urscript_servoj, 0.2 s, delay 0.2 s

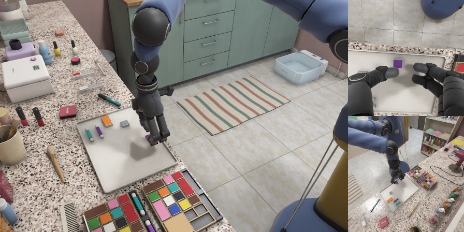R joints -23 112 14 117 -71 13 50, 569 -587 46, 0 1 -100, 24 97 1, 29, tips 0 -27 158, 15 25 160, -15 25 160. Torso joints 537. Base. Camera 966 -56 667, -53 -56 -64, -73 69 0
servoj([-0.4046, 1.9551, 0.2517, 2.0430, -1.2458, 0.2352, 0.8801])
rq_move(206)
set_thumb([0.000, -0.027, 0.158])
set_index([0.015, 0.025, 0.160])
set_middle([-0.015, 0.025, 0.160])
set_torso([0.537])
set_base([0.000, 0.000, 0.0000])

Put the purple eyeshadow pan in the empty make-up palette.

servoj([-0.3544, 1.9500, 0.1633, 2.0347, -1.2286, 0.2180, 0.8446])
set_thumb([0.000, -0.026, 0.158])
set_index([0.015, 0.025, 0.161])
set_middle([-0.015, 0.025, 0.161])
set_base([0.000, 0.000, -0.0004])
